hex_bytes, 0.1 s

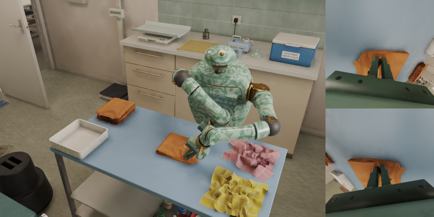R 175 967 1227, -54 83 16, 72 55 -42, 9. L 108 963 1102, -50 83 26, -75 -56 34, 10. Base. Camera 1001, -1 52 85, 100 2 0

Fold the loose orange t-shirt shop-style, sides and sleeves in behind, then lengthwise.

7FB8057F37C3804805DAE7FA7F97FD81A7F67F9D9F800800800
